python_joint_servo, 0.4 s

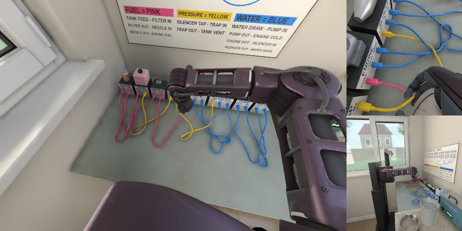R joints 94 1 -103 98 -106 81 26, 459 138 98, 41 56 -72, -3 -78 -62, 12, tips 14 22 91, 14 57 92, 5 36 62, -8 34 56, -18 33 50. Torso joints 638. Base. Head 23 56. Camera 117 27 527, 51 22 -83, 39 -92 0
arm.servo_j([1.632, 0.009, -1.791, 1.704, -1.846, 1.417, 0.457])
arm.gripper.move(0.012)
arm.move_thumb(0.014, 0.022, 0.091)
arm.move_index(0.014, 0.057, 0.092)
arm.move_middle(0.005, 0.036, 0.062)
arm.move_ring(-0.008, 0.034, 0.056)
arm.move_little(-0.018, 0.033, 0.050)
torso.move(0.638)
base.move(0.000, 0.000, 0.000)
head.move(0.399, 0.980)

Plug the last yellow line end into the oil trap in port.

arm.servo_j([2.011, 0.083, -1.926, 2.015, -1.515, 1.214, 0.464])
arm.move_thumb(0.015, 0.022, 0.091)
arm.move_ring(-0.008, 0.034, 0.055)
